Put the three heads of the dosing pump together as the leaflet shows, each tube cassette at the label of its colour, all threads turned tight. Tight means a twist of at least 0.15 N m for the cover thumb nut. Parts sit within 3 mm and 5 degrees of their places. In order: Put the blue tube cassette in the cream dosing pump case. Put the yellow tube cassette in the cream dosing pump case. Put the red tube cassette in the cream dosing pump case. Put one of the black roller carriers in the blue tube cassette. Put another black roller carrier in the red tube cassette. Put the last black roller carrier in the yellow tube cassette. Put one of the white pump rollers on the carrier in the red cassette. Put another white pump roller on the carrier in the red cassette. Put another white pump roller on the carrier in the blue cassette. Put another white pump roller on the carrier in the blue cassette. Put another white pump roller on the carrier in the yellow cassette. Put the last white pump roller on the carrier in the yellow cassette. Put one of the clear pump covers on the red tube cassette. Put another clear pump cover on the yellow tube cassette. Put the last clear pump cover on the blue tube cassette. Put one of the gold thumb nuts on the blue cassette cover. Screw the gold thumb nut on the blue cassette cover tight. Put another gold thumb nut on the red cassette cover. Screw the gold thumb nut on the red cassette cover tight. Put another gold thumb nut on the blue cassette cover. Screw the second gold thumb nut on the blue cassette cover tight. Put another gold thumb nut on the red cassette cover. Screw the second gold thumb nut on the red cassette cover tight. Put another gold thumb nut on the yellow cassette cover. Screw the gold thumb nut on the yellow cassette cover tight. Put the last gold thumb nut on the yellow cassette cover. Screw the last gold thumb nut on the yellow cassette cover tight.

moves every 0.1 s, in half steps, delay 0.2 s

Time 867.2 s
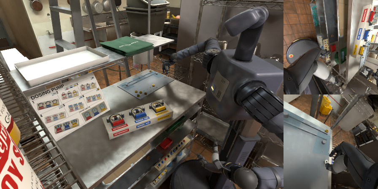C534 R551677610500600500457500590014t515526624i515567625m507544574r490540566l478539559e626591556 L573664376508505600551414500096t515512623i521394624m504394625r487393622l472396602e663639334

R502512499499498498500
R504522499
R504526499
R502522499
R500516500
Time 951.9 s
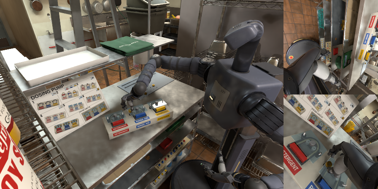C534 R471664451500600500428500570030t514523624i524569626m506569625r490540566l478540559e517607510 L579677371496505600551414506096t515512623i521394624m504394625r487393622l472396602e674651340

R566498554
R532502575t501499500
R482500555
R441498499
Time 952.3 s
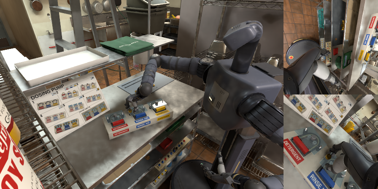C534 R479664458500600500428500570030t515525624i524570626m507569625r490540566l478540559e521606517 L579677371496505600551414506096t515512623i521394624m504394625r487393622l472396602e674651340

R434500446
R475502429t503501500
R519498444t512509501e482498464
R558500502t503504500e508498516
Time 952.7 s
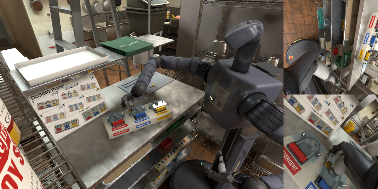C534 R471664451500600500428500570031t514523624i524569626m506569625r490540566l478540559e517607510 L579677371496505600551414506096t515512623i521394624m504394625r487393622l472396602e674651340

R566498554t501501500e529500559
R530504573e532496560
R481502554501498497500
R442498493502484499500
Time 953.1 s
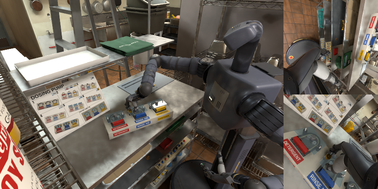C534 R479664460500600500428500569029t515525624i524569626m506569625r490540566l478540559e521606517 L579677372496505600551414506096t515512623i521394624m504394625r487393622l472396602e674651340

R437500440502468499500
R485500429500462500500
R534498453499462503500t509508500
R556500519498462501500t502503500
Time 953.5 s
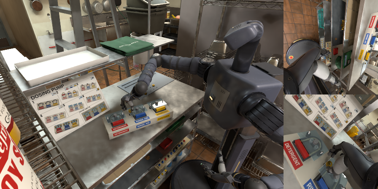C534 R472664450501600501414500551030t514523624i524569626m506569625r490540566l478540559e519605514 L579677371496505600551414506096t515512623i521394624m504394625r487393622l472396602e674651340

R543498574498462501500t500501500e566490600
R500502573499462498500e560486583
R459502537499464498500
R467500492500478500500t497499500
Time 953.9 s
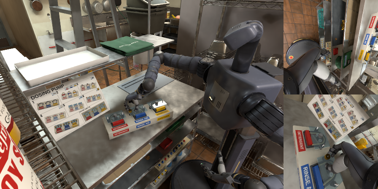C534 R476664461500600500403500524028t517526624i524569626m506569625r490540566l478540559e529604528 L580677372496505600551414507096t515512623i521394624m504394625r487393622l472396602e674651340

R500496458500492500500
R511486465
R512474485498500501500
R529478478485500502500
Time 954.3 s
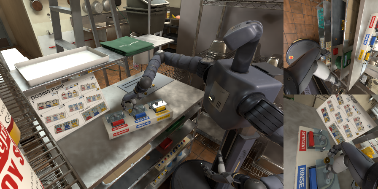C534 R475662455500600500402500518029t515525624i524569626m506569625r490540566l478540559e528604527 L579677371496505600551414506096t515512623i521394624m504394625r487393622l472396602e674651340

R544490464473500505500
R532498471479500504500
R512498488
hold
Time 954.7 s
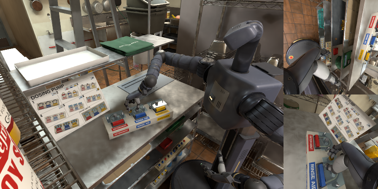C534 R481660449498599487402500517029t515525624i524569626m506569625r490540566l478540559e530605529 L579677371496505600551414506096t515512623i521394624m504394625r487393622l472396602e674651340

hold
Rm498509500r500496502
Rm498512501r499501507
Rm498513502r499502508
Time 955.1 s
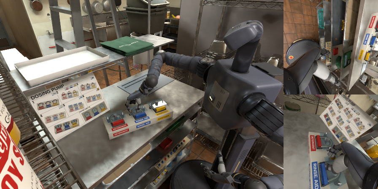C534 R481660449498599486402500517031t515525624i524569626m505573625r490538568l479540559e530605529 L579677371496505600551414506096t515512623i521394624m504394625r487393622l472396602e674651340

Rm499513501r499502508
Rm500512500r500502508
Rm500511499r500501507
Rm500508499r500501506
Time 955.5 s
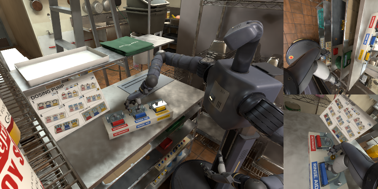C534 R481660449498599486402500517039t515524624i524569626m504588627r489540577l479540559e530605529 L579677371496505600551414506096t515512623i521394624m504394625r487393622l472396602e674651340

Rr500500505
Rr500499504
Rr500499504
Rr500500504
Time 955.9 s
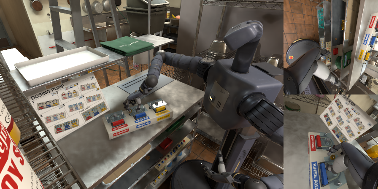C534 R481660449498599486402500517043t515524624i524569626m504596626r490540586l479540559e530605529 L579677371496505600551414506096t515512623i521394624m504394625r487393622l472396602e674651340

Rr500500504
Rr501495501
Rr500500504
Rr500501505
Rr500503506
Rr500501505
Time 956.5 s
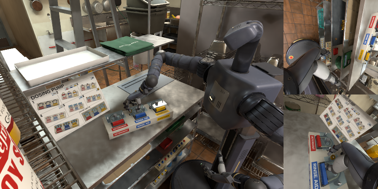C534 R481660449498599486402500517043t515524624i524569626m504596626r490539592l479540559e530605529 L579677371496505600551414506096t515512623i521394624m504394625r487393622l472396602e674651340

Rr500501505
Rr500501504
Rr500501504
Rr499501504
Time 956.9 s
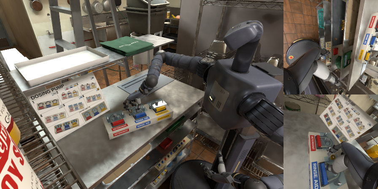C534 R481660449498599486402500517043t515524624i524569626m504596626r490541599l479540559e530605529 L579677371496505600551414506096t515512623i521394624m504394625r487393622l472396602e674651340

Rr499501504
Rr500501504
Rr500502504
Rr500502504
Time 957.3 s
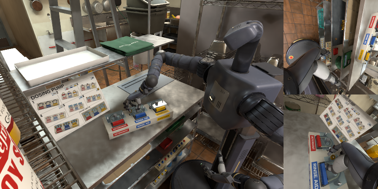C534 R481660449498599486402500517043t515524624i524569626m504596626r489542604l479540559e530605529 L579677371496505600551414506096t515512623i521394624m504394625r487393622l472396602e674651340

R500502500r500502504
R500510500r499502504
R500520500r499502504e498502497
R498520501r499502504
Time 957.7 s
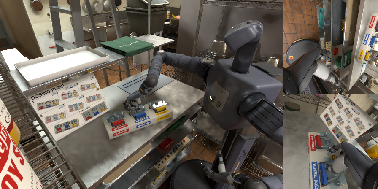C534 R481661449498599486402500517043t515524624i524569626m504596626r489545609l479540559e530605529 L579677371496505600551414506096t515512623i521394624m504394625r487393622l472396602e674651340

R498514501r500502504
R500508500r500503504
Rr500503504
Rr500503504
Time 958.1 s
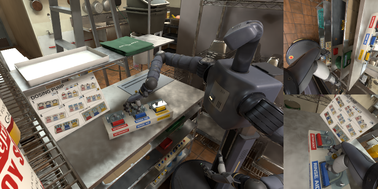C534 R481664449498599486402500518043t515524624i524569626m504596626r488548615l479540559e530606529 L579677371496505600551414506096t515512623i521394624m504394625r487393622l472396602e674651340

Rr500503503
Rr499504503
Rr499504503
Rm500494500r499509502
Rm500487500r500509501
Rr501508500
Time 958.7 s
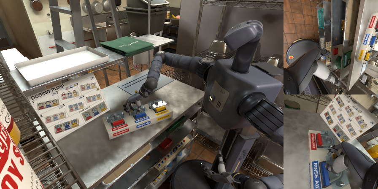C534 R481664449498599486402500517042t515524624i524569626m504595626r487556621l479540559e530606529 L579677371496505600551414506096t515512623i521394624m504394625r487393622l472396602e674651340

Rm500492499r502509500
Rm500487498r502510501
Rr501513503
Rm499488498r500514504
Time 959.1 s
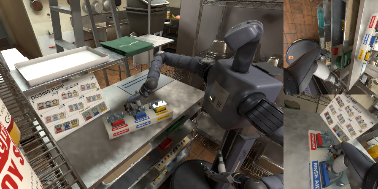C534 R481664449498599486402500518039t515524625i524569626m504588626r489559619l479540559e530606529 L579677371496505600551414506096t515512623i521394624m504394625r487393622l472396602e674651340

R502502499500500500500r498514504
Rr496514504
Rr495514504
Rr495514504
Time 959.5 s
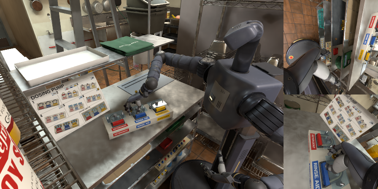C534 R481664449498599486402500517038t515524625i524569626m505587626r488560619l479540559e529606529 L579677371496505600551414506096t515512623i521394624m504394625r487393622l472396602e674651340

hold
R497504507r499514503
R497504507500504500500r502515503
R493504504500518500500r503515503
R490504499500532500500r503515503
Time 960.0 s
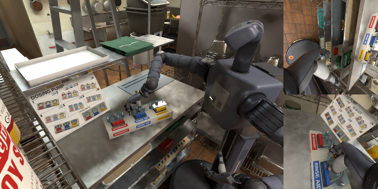C534 R482664448498599486402500517037t515524625i524569626m505584625r486561619l479540559e529606528 L579677371496505600551414506096t515512623i521394624m504394625r487393622l472396602e674651340

R488504496500540500500r504515503
R485502495500542500500
R485502498499540498500e474498462
R483502499500540500500r501515503
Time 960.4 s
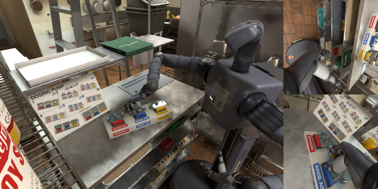C534 R480664447494599488408500539037t515524625i524569626m507584625r489562619l479540559e524607521 L580677371496505600551414506096t515512623i521394624m504394625r487393622l472396602e674651340

R483502499500542500500r500515503
R482502502500538500500r499514503
R489504505500524500500r497514503
Rr497514503
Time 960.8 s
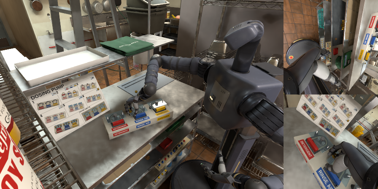C534 R478664446491599489423500564035t515524625i524569626m506580625r489563619l479540559e519608512 L579677371496505600551414506096t515512623i521394624m504394625r487393622l472396602e674651340

Rr497514503
hold
R495506510500504500500
R492506510500518500500r499514503
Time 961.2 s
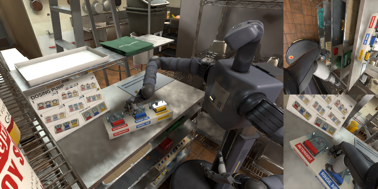C534 R477664445490599490428500569033t515524625i524569626m505577624r487564620l479540559e518608511 L579677371496505600551414506096t515512623i521394624m504394625r487393622l472396602e674651340

R486506508500534500500r500514503
R485506509500540500500r501514503e487498471
R485506509500540500500r502514503e486480469
R484506512500540500500r503513503e485468464
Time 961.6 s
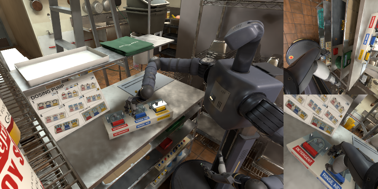C534 R476664445489599492440500580032t515524625i524569626m505576624r487564620l479540559e516609506 L579677371496505600551414506096t515512623i521394624m504394625r487393622l472396602e674651340

R484506512499538498500r503513503e488470470
R489504513500524500500e494482483
R494504513500510500500
Rr501513503
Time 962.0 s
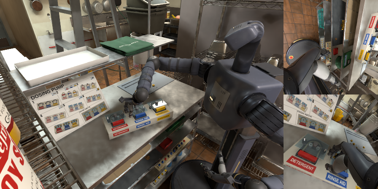C534 R473664445487599495463500593032t515524625i524569626m506574623r488565620l479540559e513603499 L580677371496505600551414506096t515512623i521394624m504394625r487393622l472396602e674651340

Rr500512503
Rm500503499r499495502
Rm501512501r498493501
Rm502515503
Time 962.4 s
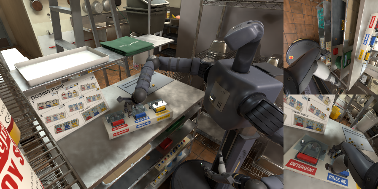C534 R473664446487599495465500594031t515524625i524569626m506573622r488562621l479540559e513603499 L579677371496505600551414506096t515512623i521394624m504394625r487393622l472396602e674651340

Rm502514503r499496500
Rm501515502
Rm499514500r500499500
Rm499511499r500499500
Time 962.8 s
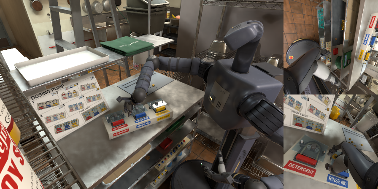C534 R473664447487599495465500594038t515524624i524569626m508587625r486556621l479540559e513603499 L579677371496505600551414506096t515512623i521394624m504394625r487393622l472396602e674651340

Rm499508498r500498500
Rm500502498
Rm499500500
Rm498499502
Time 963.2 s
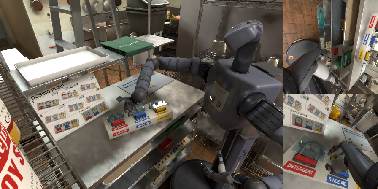C534 R473664447487599495465500594043t515524624i524569626m507597623r487553621l479540559e513603499 L579677371496505600551414506096t515512623i521394624m504394625r487393622l472396602e674651340

hold
Rm498499501
R500500500500498500500
R503500498500484500500
R508500498500468500500
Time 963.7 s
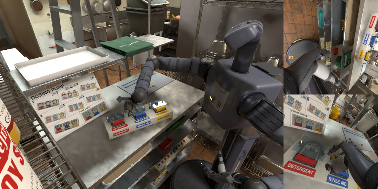C534 R473664447487599495465500594043t515524624i524569626m504597625r487553621l479540559e513603499 L579677371496505600551414506096t515512623i521394624m504394625r487393622l472396602e674651340

R510498501500462500500
R513498502500462500500
R512500500500460500500
R512500500500460500500e516488537
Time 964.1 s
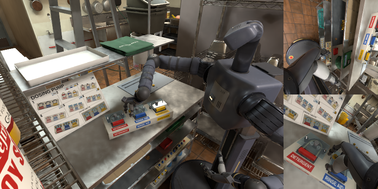C534 R475664446489599492439500579043t515524624i524569626m504596625r487553621l479540559e515602506 L579677371496505600551414506096t515512623i521394624m504394625r487393622l472396602e674651340

R511500503500462500500e516488534
R512500504500462500500e520492540
R512500504500462500500e522496543
R512500504500462500500e523498542
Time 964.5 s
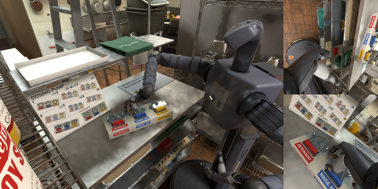C534 R477664447492599489420500560043t515524624i524569626m504596625r487553621l479540559e519600514 L579677371496505600551414506096t515512623i521394624m504394625r487393622l472396602e674651340

R511502507500462500500e525496541
R510500508500462500500e527498540
R509498506498462501500e529498539
R509500506497464499500e530496541
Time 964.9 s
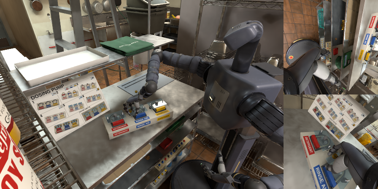C534 R480664448496599487405500531043t515524624i524569626m504596625r487553621l479540559e524599522 L579677371496505600551414506096t515512623i521394624m504394625r487393622l472396602e674651340

R506498506500478500500e518500522
R504500502500492500500e506500506
hold
hold
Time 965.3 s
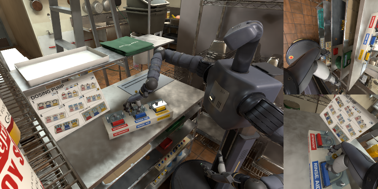C534 R481664449498599487402500517043t515524624i524569626m504596625r487553621l479540559e528599527 L579677371496505600551414506096t515512623i521394624m504394625r487393622l472396602e674652340

hold
hold
Rm500493501r501510502
Rm500487501r501508500
Rm500488500r501508500
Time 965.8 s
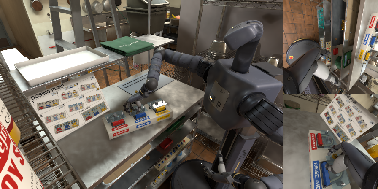C534 R481664449498599486402500518043t515524624i524569626m504596625r487554621l479540559e528599527 L579677371496505600551414506096t515512623i521394624m504394625r487393622l472396602e674651340

Rm500490499r502507499
Rm499487498r502508500
Rm499485498r502510501
Rm498485497r501513503
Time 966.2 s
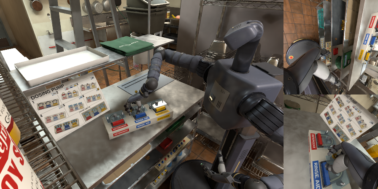C534 R481664449497599486402500518038t515524625i524569626m505586626r489559619l479540559e528599527 L579677371496505600551414506096t515512623i521394624m504394625r487393622l472396602e674651340

Rm498485497r499514504
Rr497514504
Rm498485497r495514504
Rr494514504
hold
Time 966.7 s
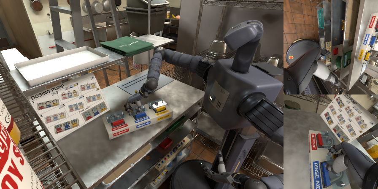C534 R481664448497599486401500517037t515524625i524569626m503584626r488560618l479540559e528599527 L579677371496505600551414506096t515512623i521394624m504394625r487393622l472396602e674651340

R499504506500504500500m501486497
R496504505500518500500m502487497r500514504
R492504502499532498500m502489497r502515504
R490504499501540497500m501491497r503515504
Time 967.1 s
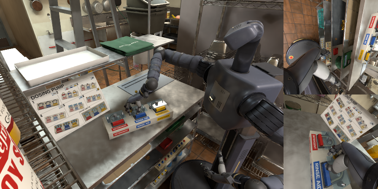C534 R481664448497599486402499519035t515524625i524569626m504582625r486560619l479540559e527599526 L579677371496505600551414506096t515512623i521394624m504394625r487393622l472396602e674651340

R488504496502542499500m499492498r503515503
R486502497500540500500m496494498r504515503
R485502498498540501500m495496499e477500458
R483502499501540502500m495498499r503514503
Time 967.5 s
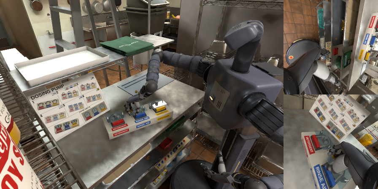C534 R479664447494599488411500546035t515524625i524569626m508581625r488562619l479540559e521600518 L579677371496505600551414506096t515512623i521394624m504394625r487393622l472396602e674651340

R485504502500538500500m495501500r500514503
R490504506500524500500m494504501r496514503
R495504510500510500500m494507501r495513503
Rm494509501r494512503
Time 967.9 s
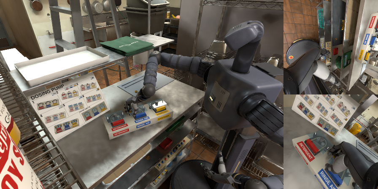C534 R477664445491599489427500568034t515524625i524569626m504580624r490564619l479540559e517600510 L579677371496505600551414506096t515512623i521394624m504394625r487393622l472396602e674651340

Rm496511501r494510503
R498506515502506499500m499512501r496509503
R494506518502520499500m502512501r498508503
R489506516500534500500m504510500r502507503
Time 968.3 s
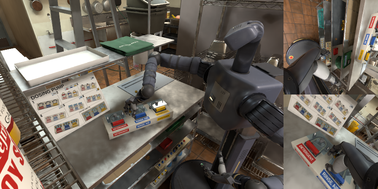C534 R476663444490599490428500569036t515524625i524569626m501583626r485565620l479540559e517600509 L579677370496505600551414506096t515512623i521394624m504394625r487393622l472396602e674651340

R485506509500538500500m505498499r503509503
R484504505500540500500m501492499r503511503
R482504504500540500500m499491500r504515503e487504468
R482504504500536500500m498490500
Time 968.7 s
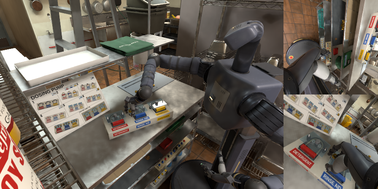C534 R475664446488599493450500586040t515524624i524569626m506590625r488562620l479540559e515603503 L580677371496505600551414506096t515512623i521394624m504394625r487393622l472396602e674651340

R485504502499522503500m497486499r501515503
R489502502499508503500r499514503
R492502502m497487498r497514503 L498500501
Rr496514503
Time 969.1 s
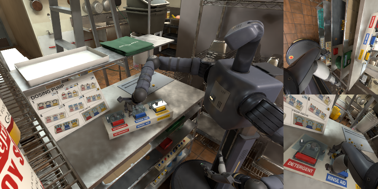C534 R473664446487599496465500594039t515524624i524569626m505589626r489561619l479540559e513603499 L580677371496505600551414506096t515512623i521394624m504394625r487393622l472396602e674651340

R496504505m499501501r498497502
Rm500508501r499493501
Rm501514500r500493501
R498502501m502512499r501493500
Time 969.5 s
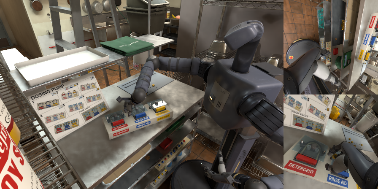C534 R472664446487599496465499594039t515524625i524569626m504588626r486559620l479540559e513603499 L579677371496505600551414506096t515512623i521394624m504394625r487393622l472396602e674651340

Rm502507499r502496501
Rm501499500r501500501
Rm499496500r500503501
Rm499495500
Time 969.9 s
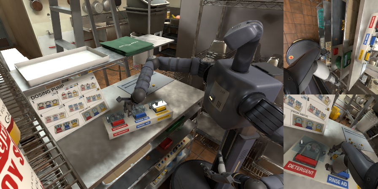C534 R472664447487599495465500594045t515524624i524569626m506601626r487552621l479540559e513603499 L579677371496505600551414506096t515512623i521394624m504394625r487393622l472396602e674651340

hold
Rm499499500r500501500
Rr501502500
hold
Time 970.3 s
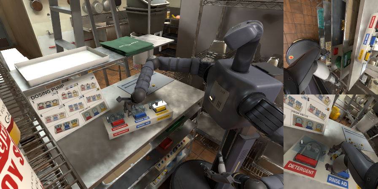C534 R472664447487599495465500594043t515524625i524569626m504596626r488555621l479540559e513603499 L579677371496505600551414506096t515512623i521394624m504394625r487393622l472396602e674651340

Rr501503501
R501500502500498500500r500503501
R507502500500484500500r499503502
R513502502500468500500r498502502
R515502502499462498500r497502502
R514500503500462500500r497501501
